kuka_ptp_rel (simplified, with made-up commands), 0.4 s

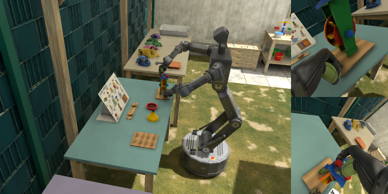R joints 97 3 -105 75 73 -103 132, 536 -35 225, 1 0 -100, 48 -88 0, 19, tips 15 30 124, 24 63 126, 6 64 125, -10 43 56, -22 42 51. L joints 64 36 -107 105 8 -43 102, 452 37 28, 4 -32 -95, -97 23 -12, 0, tips 21 -44 80, 17 -50 125, 6 -44 75, -10 -40 66, -22 -38 60. Torso joints 467. Base. Camera 208 2113 1282, 19 -83 -52, -97 -23 2

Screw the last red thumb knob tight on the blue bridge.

R: PTP_REL {A1 -0.63, A2 -1.41, A3 0.64, A4 -3.29, A5 1.22, A6 -2.18, A7 2.41}
R: GRIP(32.4)
R: SET_thumb({thumb_x -1.7, thumb_y -17.6, thumb_z 2.5})
R: SET_index({index_x 1.3, index_y 14.0, index_z 1.4})
R: SET_middle({middle_x 0.0, middle_y 12.3, middle_z 1.6})
R: SET_ring({ring_x 0.2, ring_y -1.3, ring_z 1.4})
